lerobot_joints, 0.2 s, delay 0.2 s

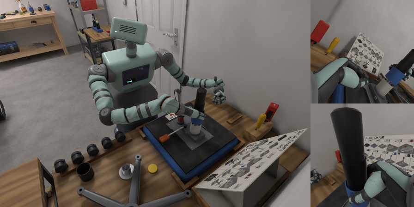R joints 88 28 -52 85 82 -54 82, 594 147 249, -25 72 -65, 95 33 0, 59, tips 12 1 105, 17 72 106, 3 73 106. L joints 14 36 30 98 130 -74 43, 515 360 187, 16 -98 -9, -99 -17 0, 0, tips 12 -34 104, 18 -42 105, 4 -41 105. Torso joints 119. Base. Camera 1040 -335 839, -68 36 -64, 49 87 -3
{"right_j1.pos": 88.0, "right_j2.pos": 28.5, "right_j3.pos": -52.4, "right_j4.pos": 84.5, "right_j5.pos": 81.7, "right_j6.pos": -53.8, "right_j7.pos": 82.1, "right_grip.pos": 73, "right_thumb_x.pos": 12.4, "right_thumb_y.pos": 1.4, "right_thumb_z.pos": 104.8, "right_index_x.pos": 17.3, "right_index_y.pos": 72.4, "right_index_z.pos": 105.5, "right_middle_x.pos": 3.1, "right_middle_y.pos": 73.4, "right_middle_z.pos": 105.5, "left_j1.pos": 14.1, "left_j2.pos": 35.9, "left_j3.pos": 30.4, "left_j4.pos": 98.4, "left_j5.pos": 129.6, "left_j6.pos": -74.4, "left_j7.pos": 42.9, "left_grip.pos": 0, "left_thumb_x.pos": 12.1, "left_thumb_y.pos": -34.4, "left_thumb_z.pos": 103.8, "left_index_x.pos": 18.0, "left_index_y.pos": -41.8, "left_index_z.pos": 105.1, "left_middle_x.pos": 3.9, "left_middle_y.pos": -41.2, "left_middle_z.pos": 104.7, "t1.pos": 119.4, "forward.pos": 0.0, "left.pos": 0.0, "turn_left.pos": 0.0}

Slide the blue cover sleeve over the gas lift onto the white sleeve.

{"right_j1.pos": 87.4, "right_j2.pos": 28.4, "right_j3.pos": -52.5, "right_j4.pos": 84.5, "right_j5.pos": 81.2, "right_j6.pos": -53.4, "right_j7.pos": 81.8, "right_grip.pos": 55, "right_thumb_x.pos": 13.4, "right_thumb_y.pos": 11.4, "right_thumb_z.pos": 105.5, "right_index_x.pos": 17.0, "right_index_y.pos": 65.5, "right_index_z.pos": 105.5, "right_middle_x.pos": 3.2, "right_middle_y.pos": 70.6, "right_middle_z.pos": 105.3, "left_j1.pos": 14.1, "left_j2.pos": 35.9, "left_j3.pos": 30.4, "left_j4.pos": 98.4, "left_j5.pos": 129.6, "left_j6.pos": -74.4, "left_j7.pos": 42.9, "left_grip.pos": 0, "left_thumb_x.pos": 12.8, "left_thumb_y.pos": -36.9, "left_thumb_z.pos": 103.2, "left_index_x.pos": 17.3, "left_index_y.pos": -39.7, "left_index_z.pos": 104.1, "left_middle_x.pos": 3.3, "left_middle_y.pos": -40.2, "left_middle_z.pos": 104.9, "t1.pos": 119.5, "forward.pos": -0.2, "left.pos": 0.0, "turn_left.pos": 0.0}
